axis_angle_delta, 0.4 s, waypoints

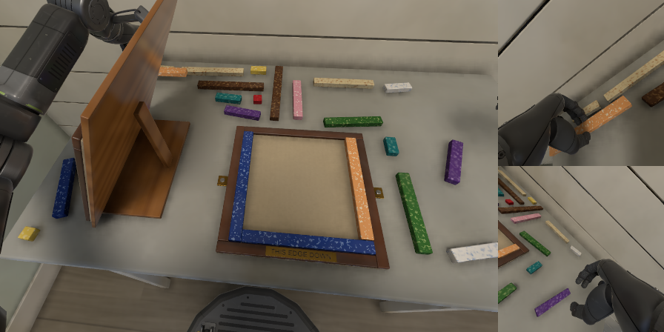R 481 -397 953, 0 0 -100, 98 18 0, 34, tips 14 23 124, 24 71 125, 6 72 125, -10 40 66, -21 39 60. L 696 346 851, 0 1 -100, -100 -3 0, 18, tips 15 -30 124, 23 -63 126, 6 -64 125, -10 -40 61, -21 -40 55. Base. Head 6 47. Camera 159 7 1239, 54 7 -84, 10 -99 -2

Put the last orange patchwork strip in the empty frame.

right position: -0.1 0.1 0.1; rotation: -0.59 -0.81 -0.04 0.1; gripper: 3.4; thumb: 0.0 0.0 0.0; index: 0.0 0.0 0.0; middle: 0.0 0.0 0.0; little: 0.0 0.0 0.0
left position: -7.6 6.4 4.5; rotation: -0.05 0.03 1.00 9.0; gripper: 0.3; thumb: 0.1 -1.2 -0.3; index: -0.1 0.7 -0.2; middle: 0.0 0.5 -0.2; ring: 0.0 -0.1 -0.4; little: 0.0 -0.1 -0.2
base: 0.0 0.0 0.0
